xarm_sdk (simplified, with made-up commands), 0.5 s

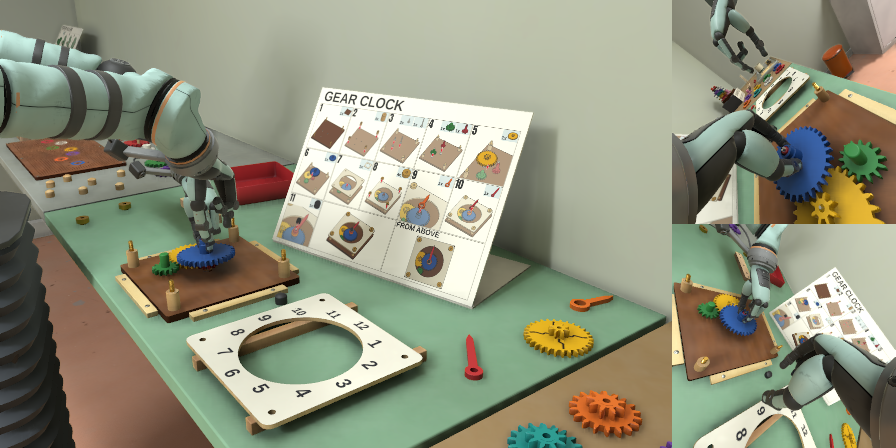R 454 -304 152, 0 0 -100, 68 73 0, 24, tips 13 14 105, 13 64 106, 5 36 62. L 455 -132 59, 0 -15 -99, -32 94 -14, 8, tips 14 -24 104, 13 -52 106, 6 -38 53. Base. Camera 352 -1130 461, 29 89 -36, 95 -32 -2
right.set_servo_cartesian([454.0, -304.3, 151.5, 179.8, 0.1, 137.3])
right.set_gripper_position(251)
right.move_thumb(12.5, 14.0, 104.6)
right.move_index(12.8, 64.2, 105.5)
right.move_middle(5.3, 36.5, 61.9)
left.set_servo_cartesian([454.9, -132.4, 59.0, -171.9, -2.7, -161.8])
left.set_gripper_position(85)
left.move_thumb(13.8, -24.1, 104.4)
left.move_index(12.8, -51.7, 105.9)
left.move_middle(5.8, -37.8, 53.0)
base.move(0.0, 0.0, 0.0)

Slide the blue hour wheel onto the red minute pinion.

right.set_servo_cartesian([454.1, -304.0, 151.6, 179.8, 0.1, 137.3])
right.set_gripper_position(255)
right.move_thumb(12.6, 13.8, 104.6)
right.move_middle(5.3, 36.5, 62.1)
left.set_servo_cartesian([455.3, -133.0, 54.4, -175.2, -2.7, -165.8])
left.set_gripper_position(0)
left.move_thumb(13.0, -32.1, 102.4)
left.move_index(14.0, -40.9, 102.9)
left.move_middle(5.7, -37.8, 52.9)
